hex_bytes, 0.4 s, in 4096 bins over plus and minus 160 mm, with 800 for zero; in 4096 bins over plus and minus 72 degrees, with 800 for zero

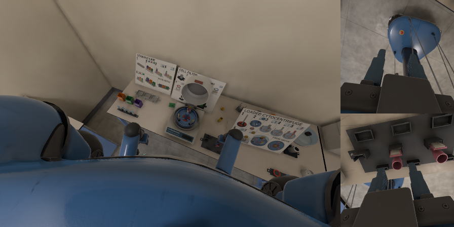R 370 851 196, 0 100 0, 92 0 -38, 43. L -176 734 183, 0 100 0, 99 0 -14, 44. Base. Camera 955, 0 88 47, 100 0 0

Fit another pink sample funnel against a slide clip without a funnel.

7FD80296A7F980280F996800800800800800800887800800800
